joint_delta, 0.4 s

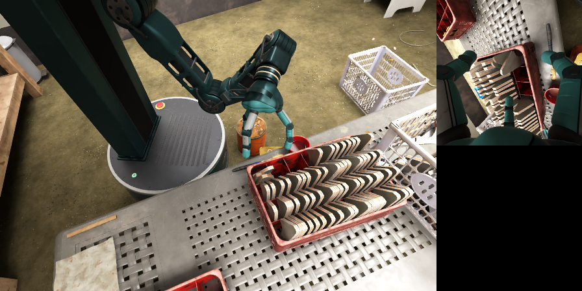R joints 6 25 118 -87 -114 -125, 405 -211 190, -1 -52 -85, 46 76 -47, 122, tips 0 -69 153, 59 34 153, -62 36 153. Torso joints 175. Camera 396 -575 697, -16 56 -81, 99 13 -10

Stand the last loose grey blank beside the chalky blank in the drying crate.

R500500499500500501526t500484500i514508500m489506500
